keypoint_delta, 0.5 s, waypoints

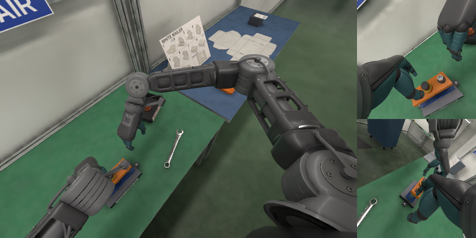R -159 528 251, -1 100 0, -45 0 -89, 41, tips 15 6 124, 15 79 125, 6 44 75, -10 40 66. L -258 533 129, -2 100 1, 77 2 -64, 30, tips 15 -17 125, 15 -80 126, 6 -44 74, -10 -40 66. Base. Camera 699, 0 83 55, 100 0 0

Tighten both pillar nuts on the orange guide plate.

R484492481479500479522500521t500521500i500486500m500500500r500500500 L489486488486499511521501486t500487499i501517499m500500500r500500499 B500500500
